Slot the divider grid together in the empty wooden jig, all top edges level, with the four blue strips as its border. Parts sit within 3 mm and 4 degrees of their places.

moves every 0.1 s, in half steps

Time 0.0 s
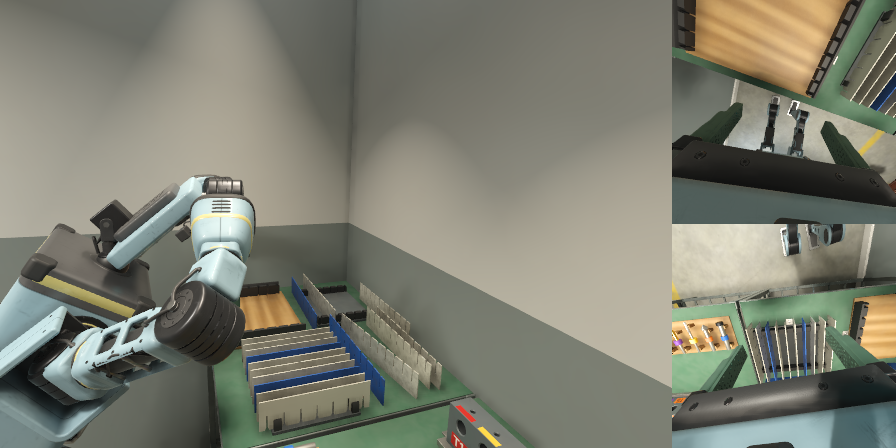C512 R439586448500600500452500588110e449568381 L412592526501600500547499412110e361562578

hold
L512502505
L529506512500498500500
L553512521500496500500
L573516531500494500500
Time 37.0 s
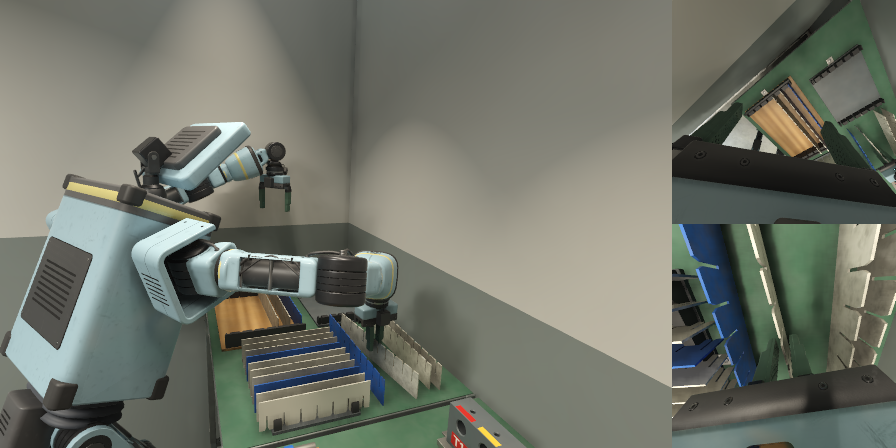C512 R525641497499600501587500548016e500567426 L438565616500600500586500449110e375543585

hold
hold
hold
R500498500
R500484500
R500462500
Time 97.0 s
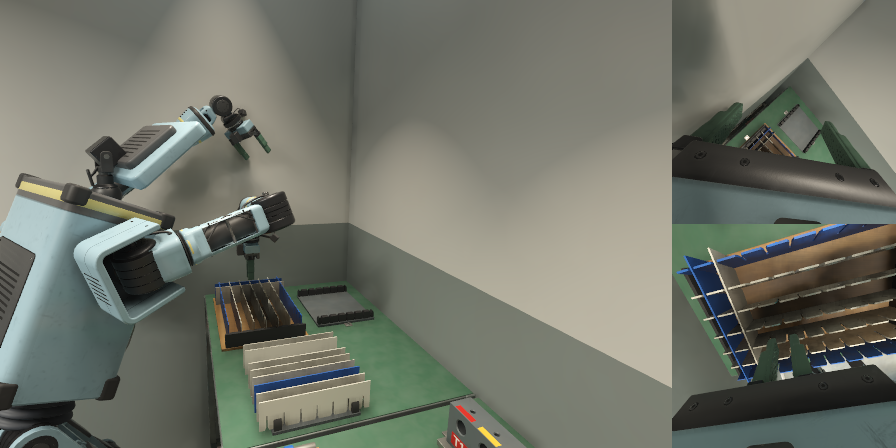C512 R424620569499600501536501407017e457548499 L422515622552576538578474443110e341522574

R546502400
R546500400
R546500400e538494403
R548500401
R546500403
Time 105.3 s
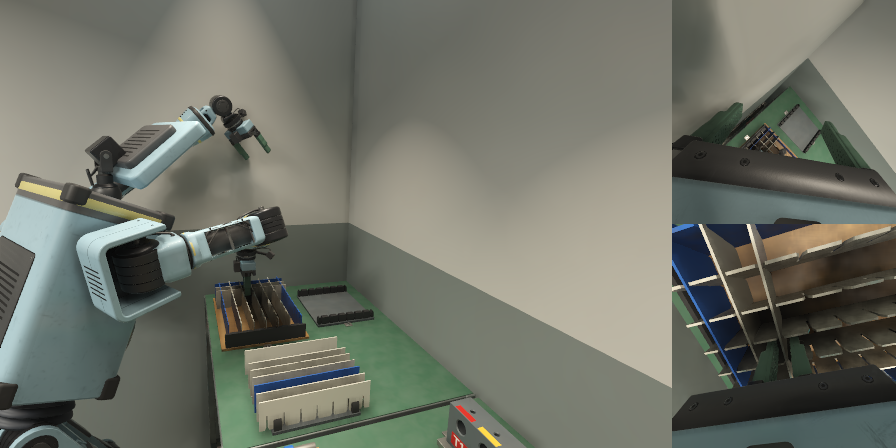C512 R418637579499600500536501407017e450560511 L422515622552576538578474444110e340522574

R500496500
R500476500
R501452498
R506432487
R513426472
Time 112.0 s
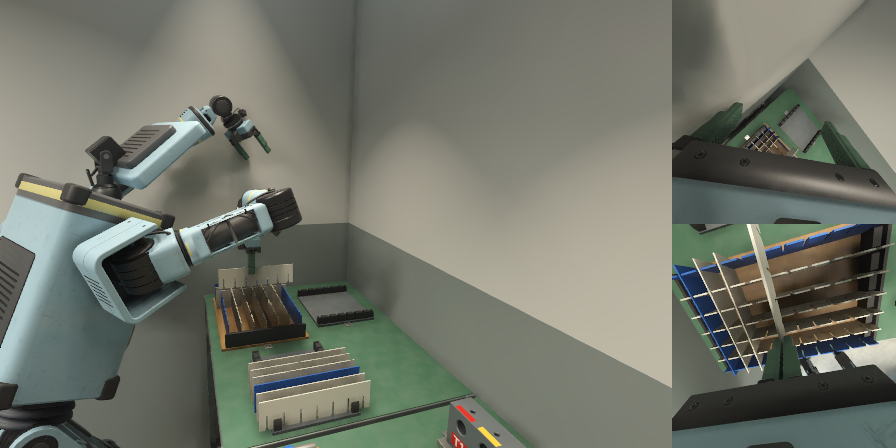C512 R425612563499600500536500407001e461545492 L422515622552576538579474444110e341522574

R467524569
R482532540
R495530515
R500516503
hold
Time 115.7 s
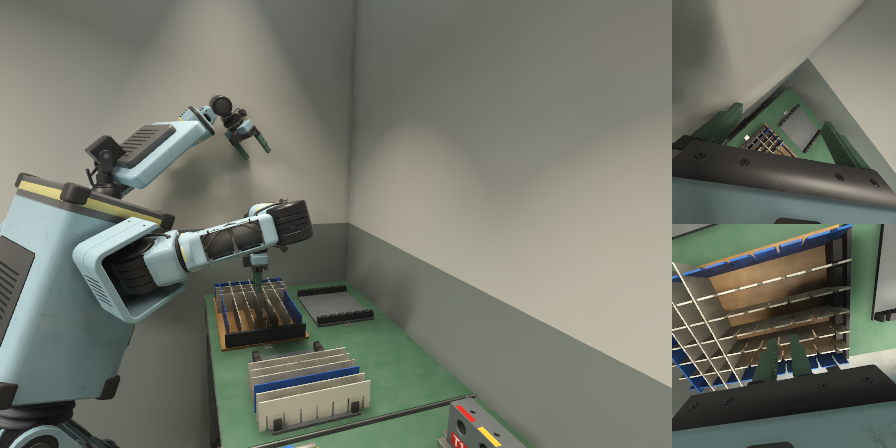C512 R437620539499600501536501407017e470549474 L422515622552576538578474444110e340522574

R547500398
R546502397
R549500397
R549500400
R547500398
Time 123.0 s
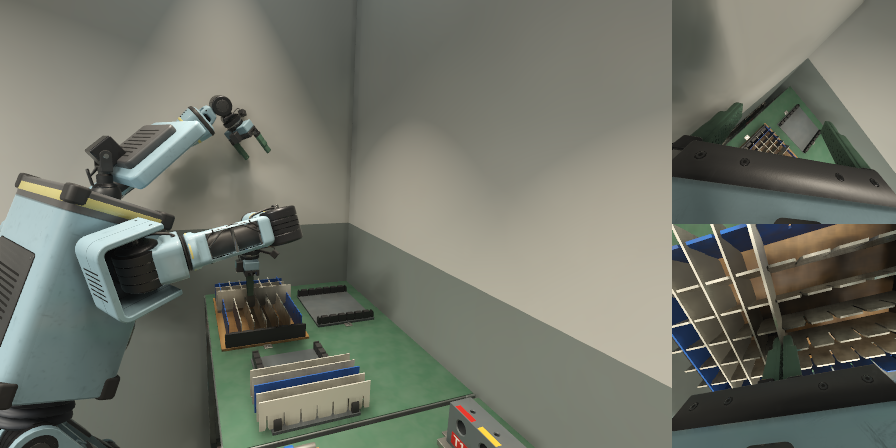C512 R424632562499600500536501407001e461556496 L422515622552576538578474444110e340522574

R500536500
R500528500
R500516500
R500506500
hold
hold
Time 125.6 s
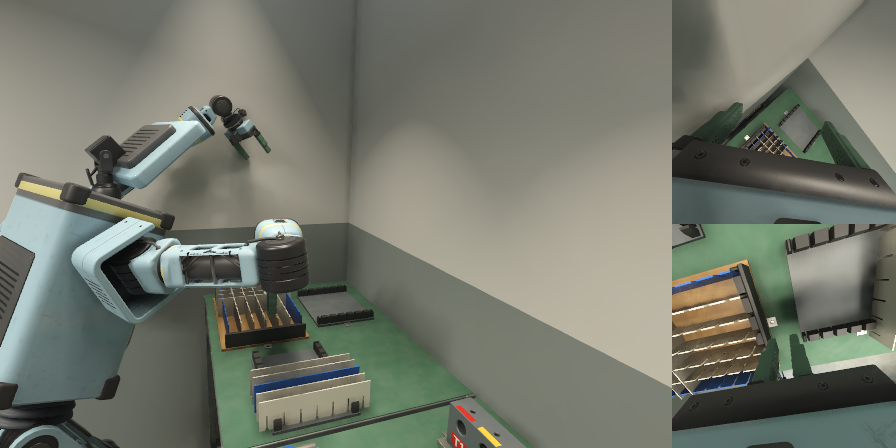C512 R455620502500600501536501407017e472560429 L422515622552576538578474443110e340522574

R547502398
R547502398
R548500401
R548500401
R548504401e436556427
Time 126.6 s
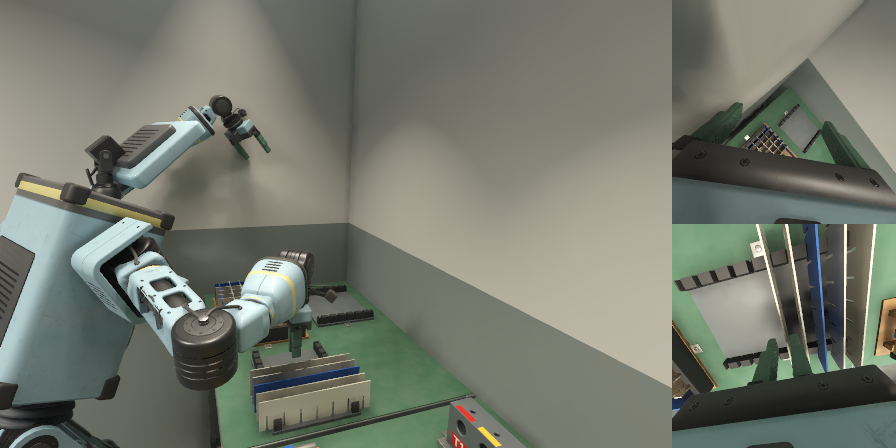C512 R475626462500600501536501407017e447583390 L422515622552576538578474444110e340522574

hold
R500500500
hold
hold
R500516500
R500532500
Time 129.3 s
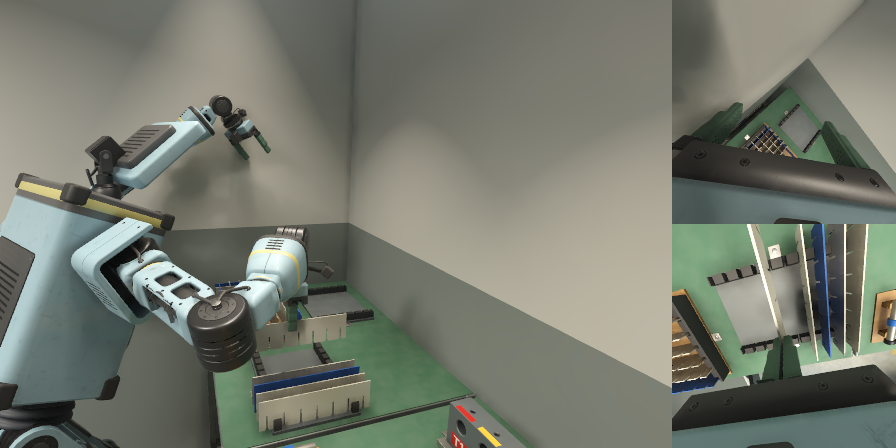C512 R471612469500600501536500407001e453578394 L422515622552576538579474444110e341522574

R459484588
R455496593
R455500593
R455500593
R455500596e541454596
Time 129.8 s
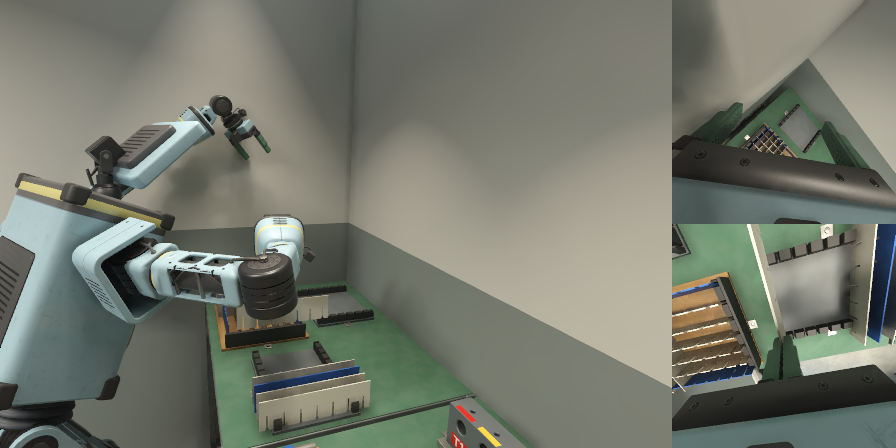C512 R458611494500600500536500407001e467566415 L422515622552576538579475444110e341522574

R455500596e536450599
R456498594
R456498594
R453500594
R455500596
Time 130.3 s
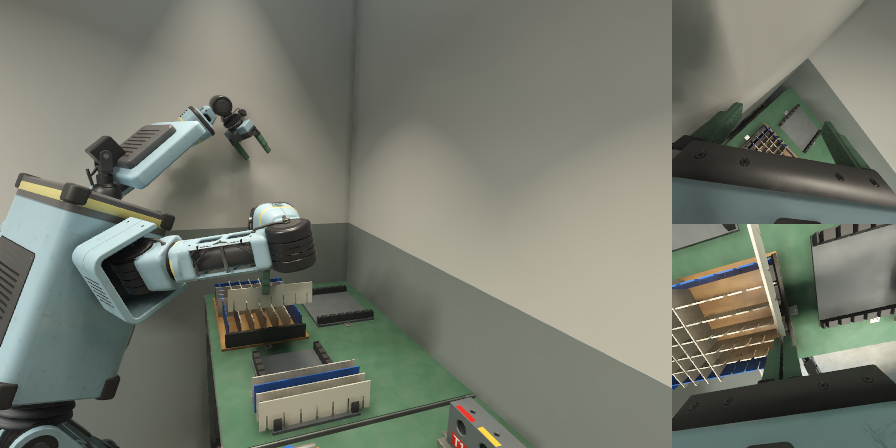C512 R445611520500600500536500407001e474555444 L422515622552577538579475444110e341522574

R456500594e496474610
R455500593e488474606
R455500593
R455500593
R460512587
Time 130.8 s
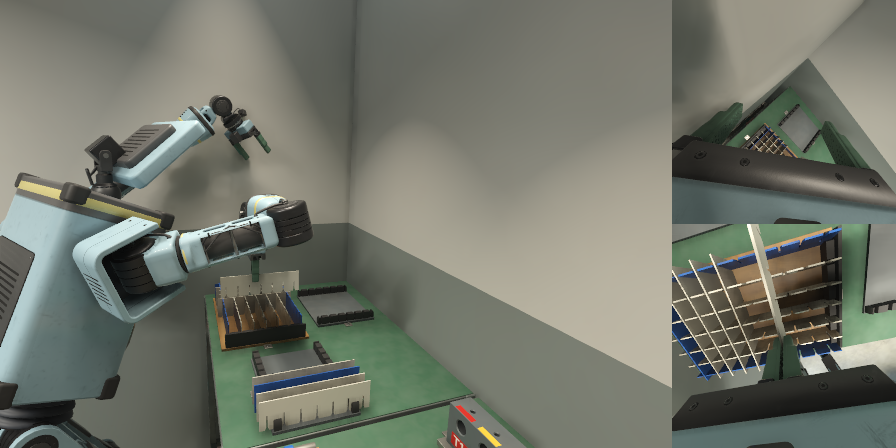C512 R432612545499600500536500407001e470550474 L422515622552577538579475444110e340522574

R465522575
R477530549
R489530522
R498520506
R502510501
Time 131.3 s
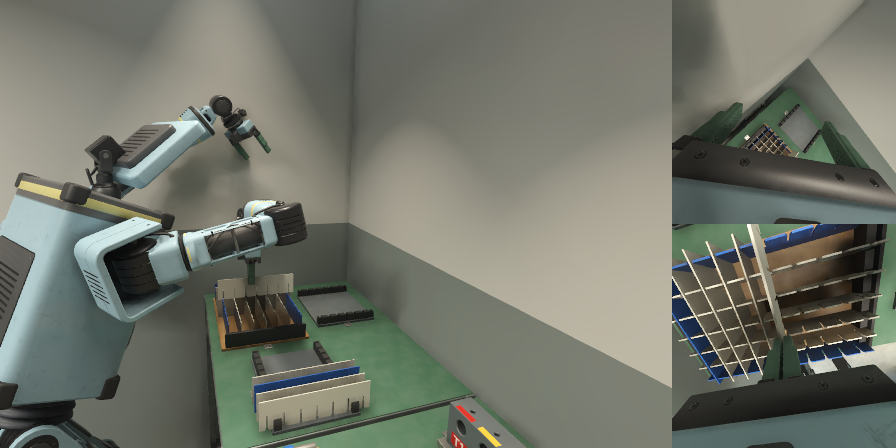C512 R428618554499600500536500407001e466553487 L422515622552576538578475444110e340522574

hold
R500500500
hold
hold
R500516500
R500532500
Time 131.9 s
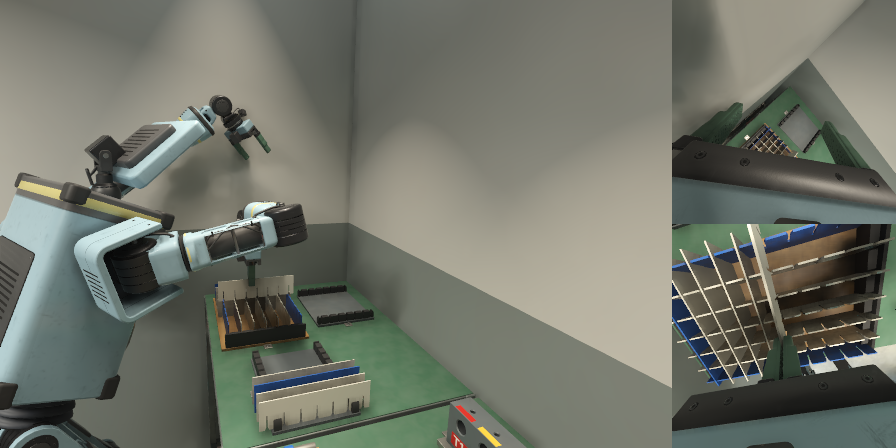C512 R428621554499600500536500407001e466554487 L422515622552576538578474444110e340522574

R500542500
R500544500e500514506
R500544500
R500544500
R500540500
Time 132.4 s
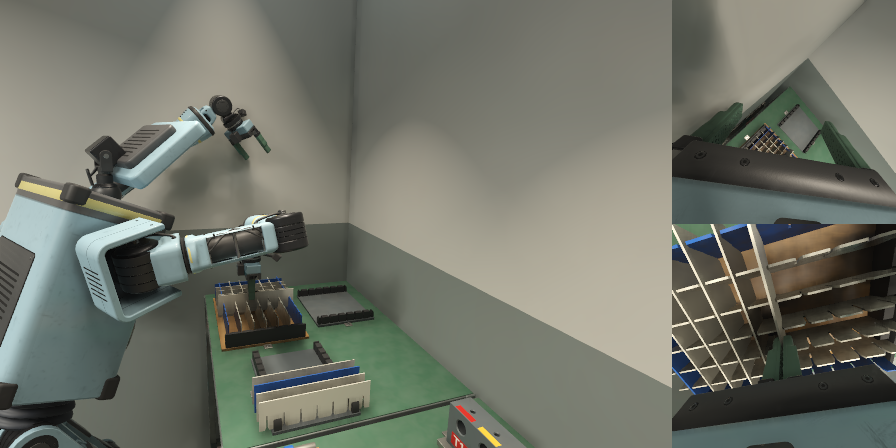C512 R427632554499600500536500407001e466559488 L422515622552576538579474444110e340522574

R502536501
R500528500
R500516500
R500506500
hold
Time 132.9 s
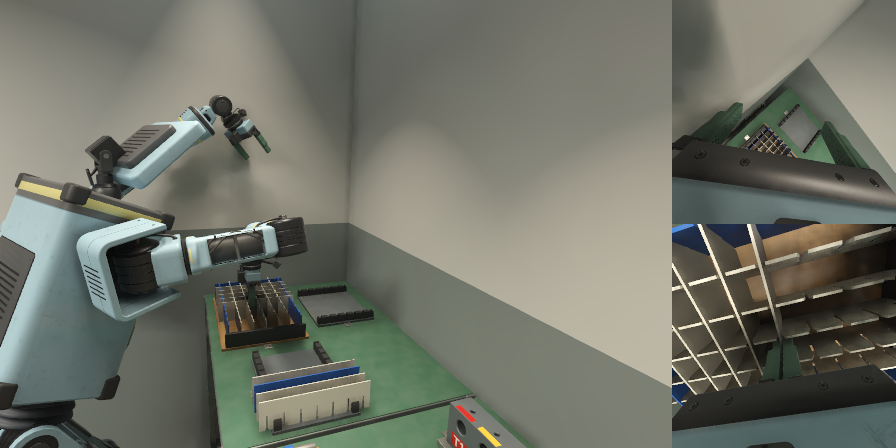C512 R428637554499600500536501407001e466562489 L422515622552576538578474444110e340522574

hold
R500500500500500500516
hold
hold
hold
R500496500
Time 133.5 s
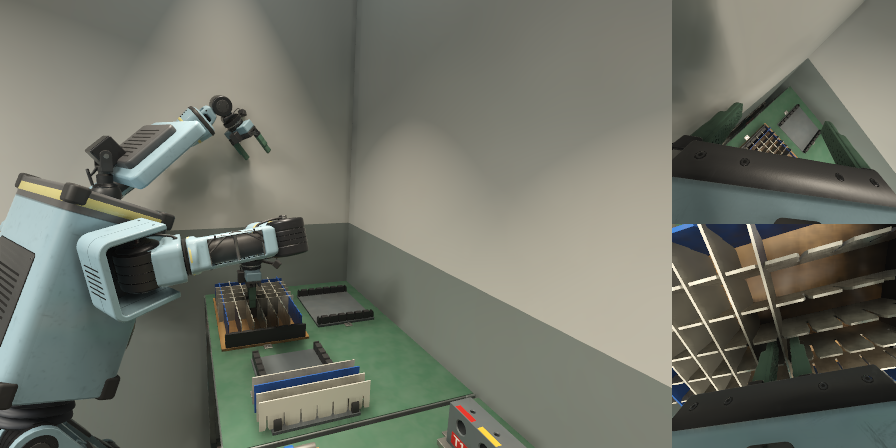C512 R428637554499600500536501407017e466562489 L422515622552576538578474444110e340522574

R500476500
R501452498
R506430487
R513424469
R525444443e520468433
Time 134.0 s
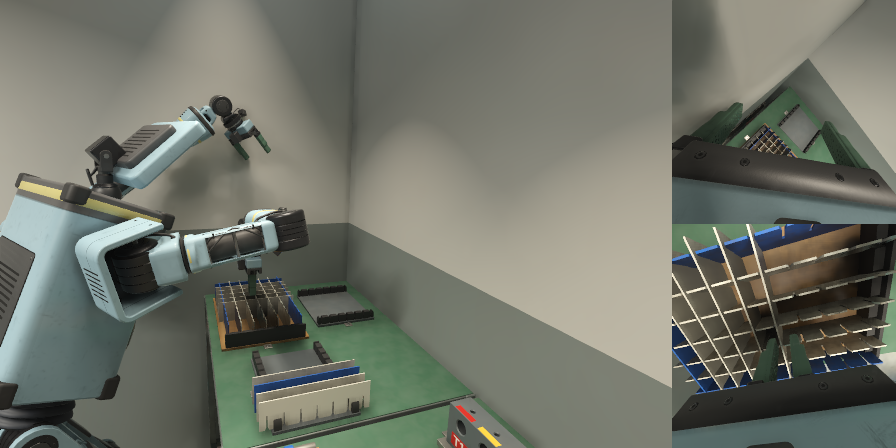C512 R429624551499600501536501407017e468556484 L422515622552576538578474444110e340522574

R538470419e527482410
R545488404e529496393
R548498401
R548500401
R546502400
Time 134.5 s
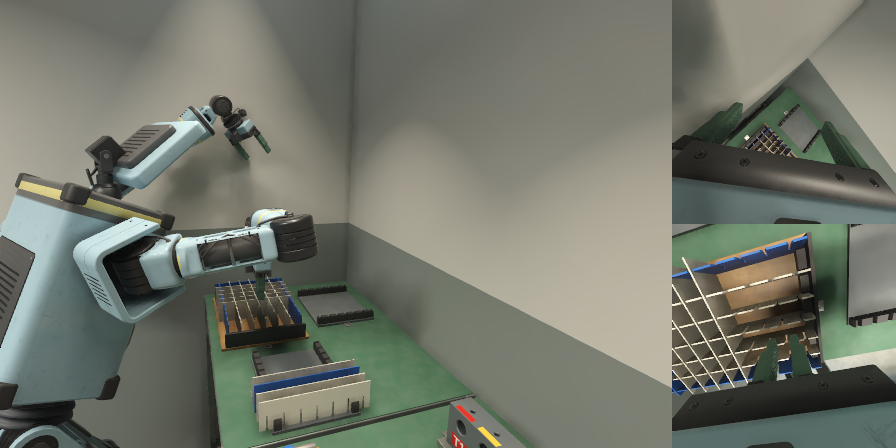C512 R441620526499600501536501407017e474555456 L422515622552576538578474443110e340522574

R546500400
R546500400
R548500401
R548502401
R546500400
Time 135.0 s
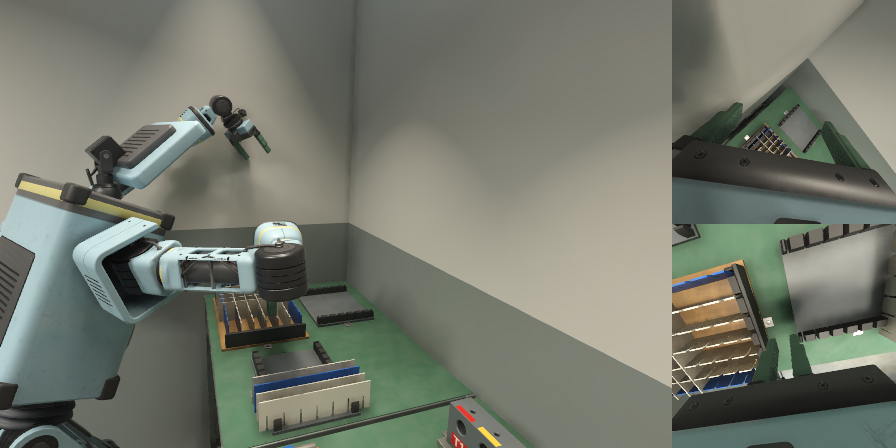C512 R455620500500600501536501407017e471564423 L422515622552576538578474443110e340522574

R546500400
R548500401
R548502401e436546411
R548500401e436548421
R548502401e435548434
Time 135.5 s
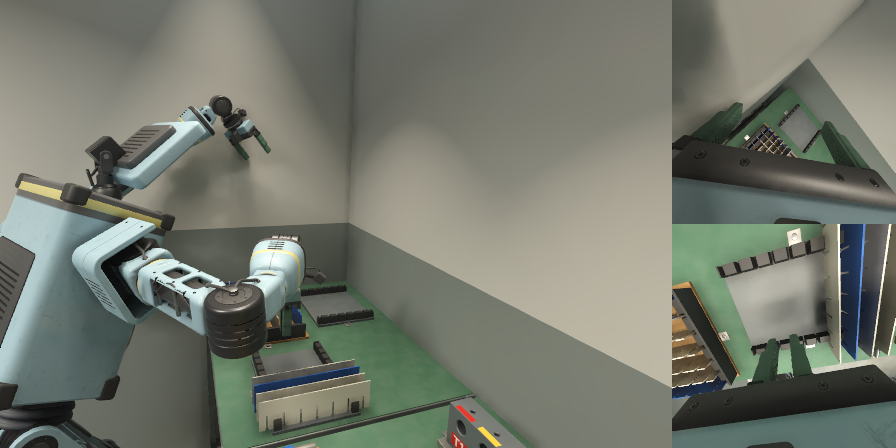C512 R468620473500600501536501407017e455577397 L422515622552576538579474444110e341522574

R544510406
R539520415
R525528443
R515530473
R507522492
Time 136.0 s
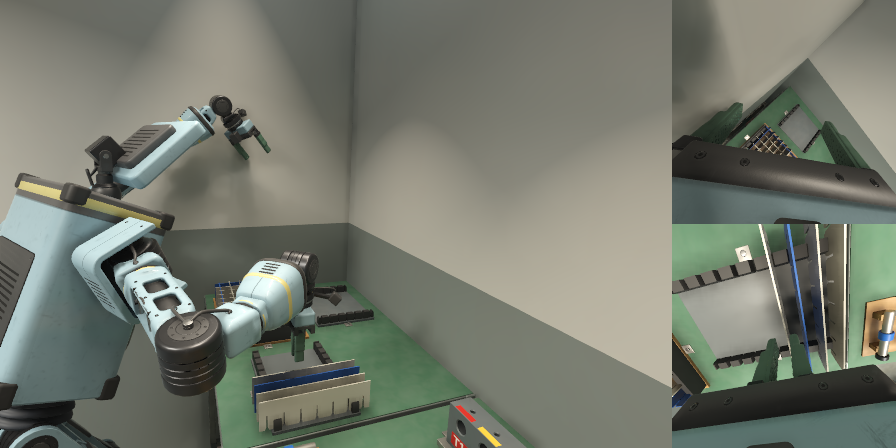C512 R477625455500600501537501407017e443583386 L422515622552576538578474444110e340522574

R501510498
hold
hold
hold
R500516500
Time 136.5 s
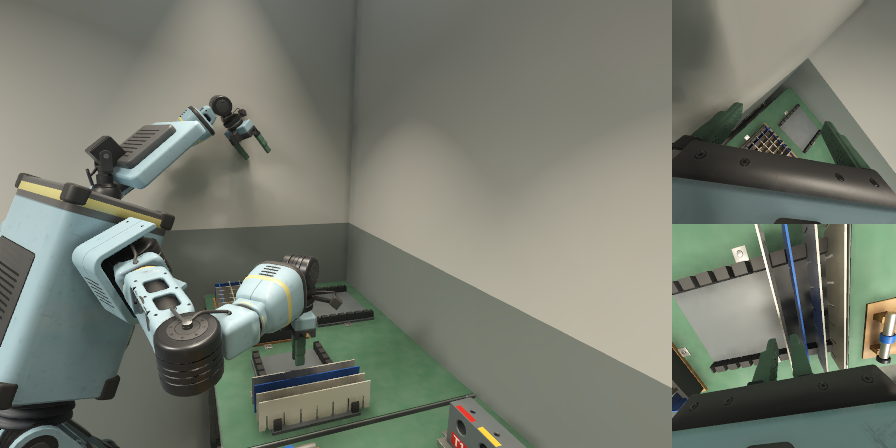C512 R478627455500600501536501407017e443583386 L422515622552576538578474444110e340522574

R500532500e497506500
R500540500e496510499
R500540500
R500532500
R500520500
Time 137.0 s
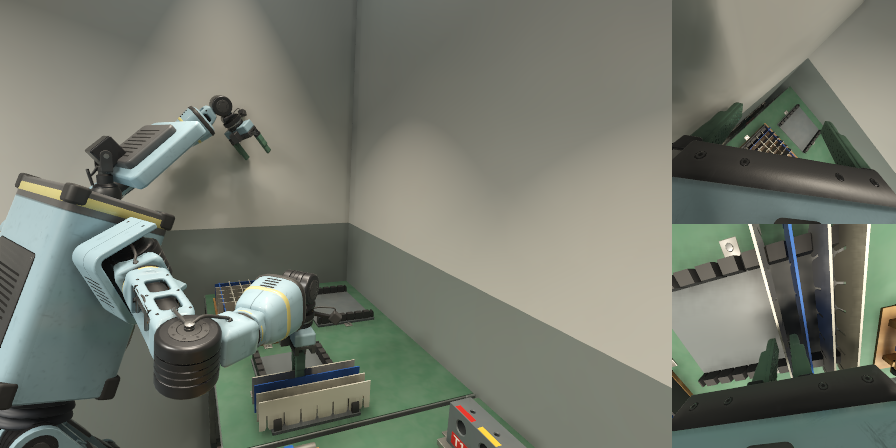C512 R478636454500600500536500407017e442584385 L422515622552576538578474444110e340522574

R499510502
R499504502
hold
hold
R500500500500500500483
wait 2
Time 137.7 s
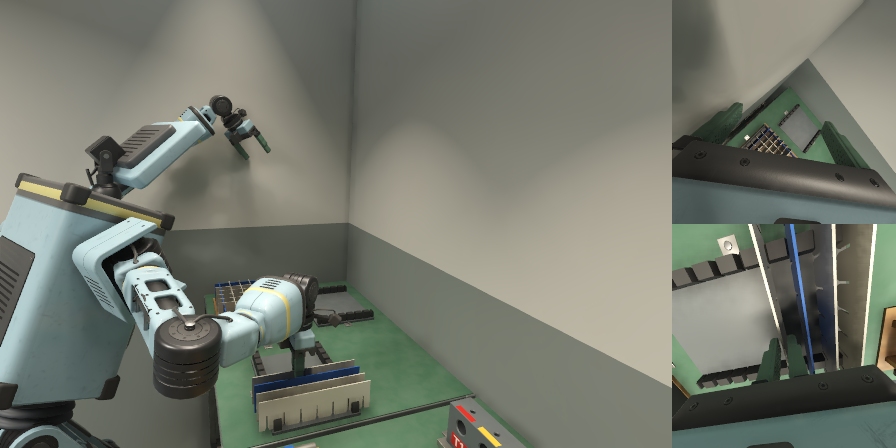C512 R477637455500600501536500407004e442584385 L422515622552576538578474444110e340522574

hold
R500490500
R500472500
R502448501
R502422501
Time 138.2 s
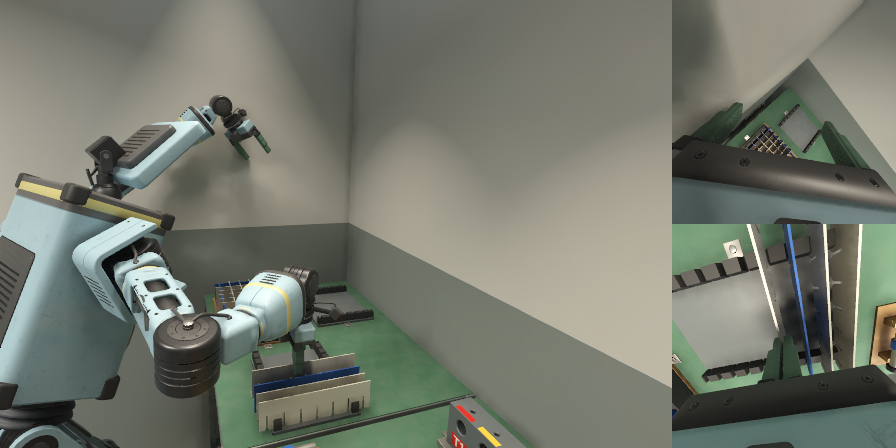C512 R478631455500600501536501407001e442583385 L422515622552576538578474444110e340522574

R495410509
R488410524
R477430549e543464529
R465462575
R456486594
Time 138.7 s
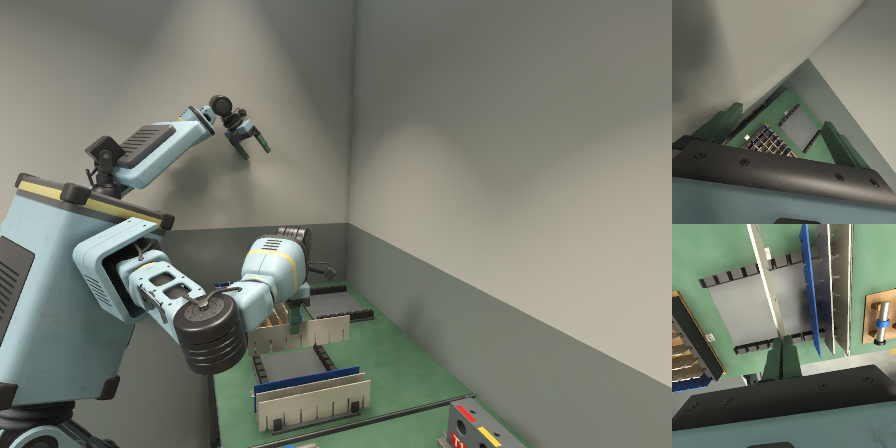C512 R472612465500600501537500407001e451576392 L422515622552576538579475444110e341522574

R453494602
R451498603
R451500600
R451500600
R451500600
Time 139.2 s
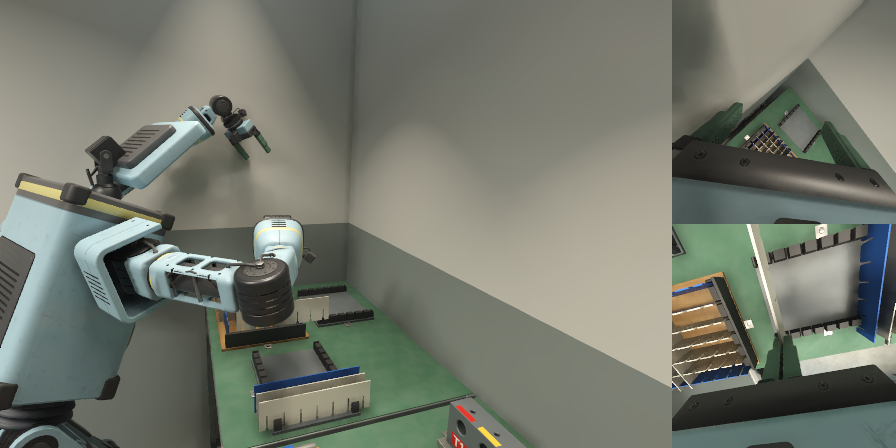C512 R458611492500600500537500407001e468567415 L422515622552576538579475444110e340522574

R453500602e543466610
R453500602e531464614
R453500602
R451500600
R450500602
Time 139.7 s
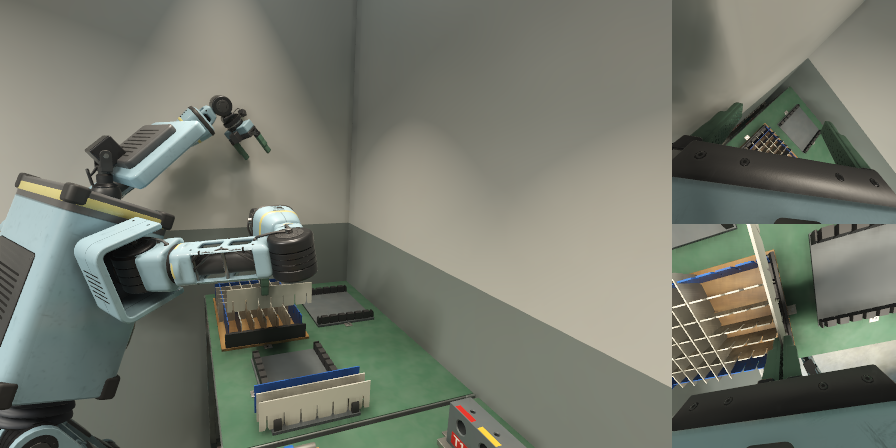C512 R445611519500600500536500407001e475559447 L422515622552577538579475444110e340522574

R450500602e495480617
R454506597
R457514593
R466524571
R480532541
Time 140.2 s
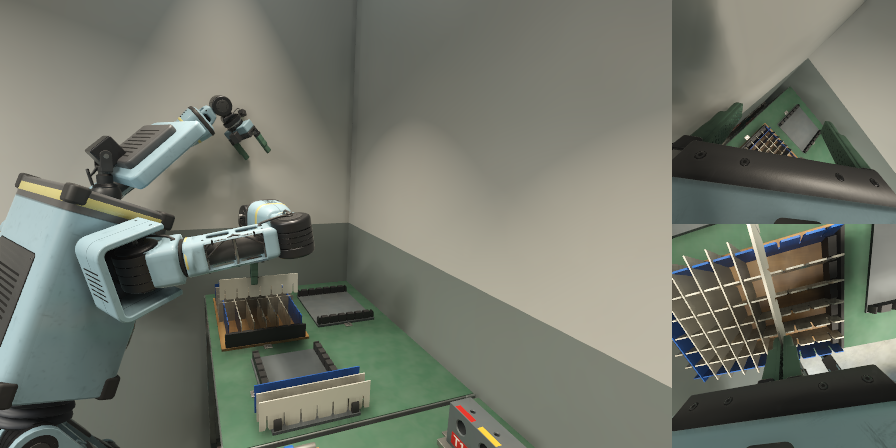C512 R432614543499600500536500407001e471557476 L422515622552576538579474444110e340522574

R493530515
R499516504
hold
hold
R501518498
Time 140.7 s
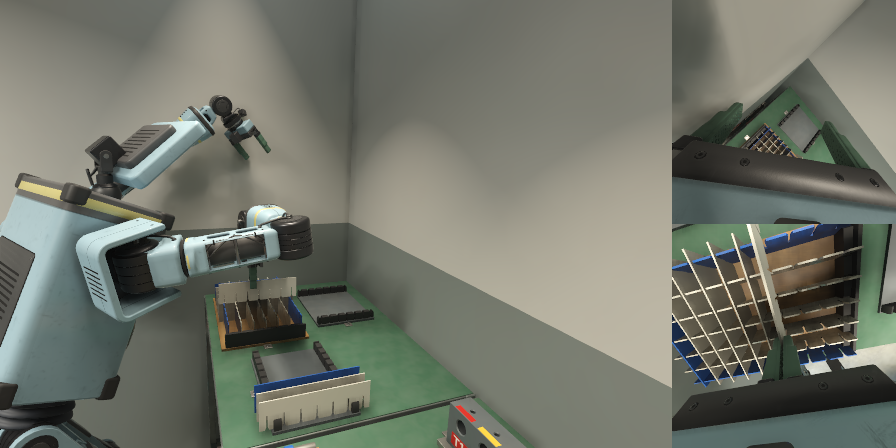C512 R431618545499600500536500407001e471559478 L422515622552576538578474444110e340522574

R500534500
R500542500
R500542500
R500544500e502514501
R500544500
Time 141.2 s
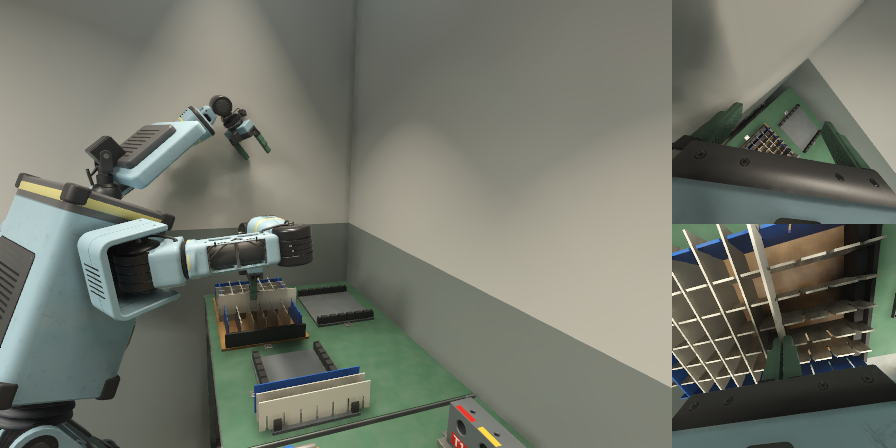C512 R431629545499600500536500407001e471564479 L422515622552576538579474444110e340522574

R500540500
R500536500
R500526500
R500516500
R500508500
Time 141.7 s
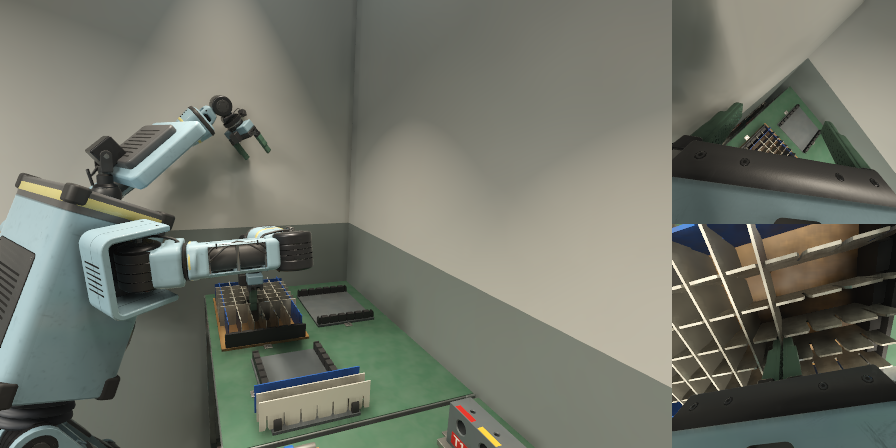C512 R431637546499600500536501407001e471568480 L422515622552576538578474444110e341522574

hold
hold
R500500500500500500516
hold
hold
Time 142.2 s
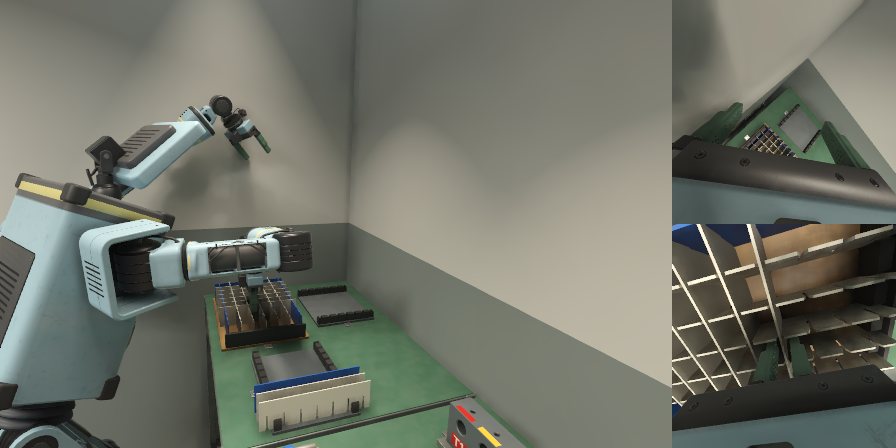C512 R431638546499600500536501407017e471568480 L422515622552576538578474444110e341522574

hold
R500488500
R500466500
R502442494
R509424484
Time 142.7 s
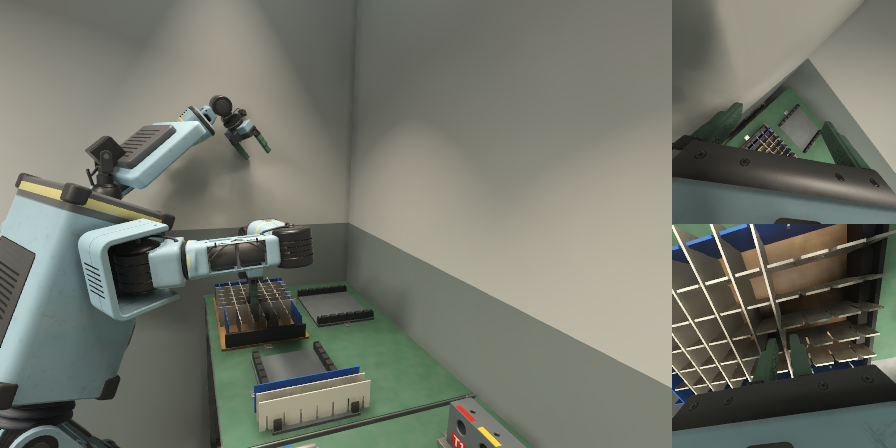C512 R431629545499600500536501407017e471565479 L422515622552576538578474444110e341522574

R518430463
R529454435e516476426
R538478416e517490407
R543492407e514500391
R545498404
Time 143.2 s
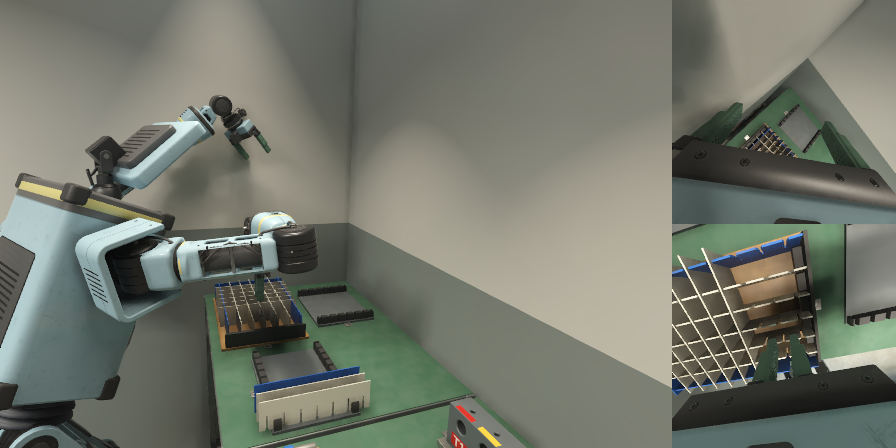C512 R441620525499600501536501407017e475561458 L422515622552576538578474443110e340522574

R545502404
R545500404
R545500404
R545500404
R545500404
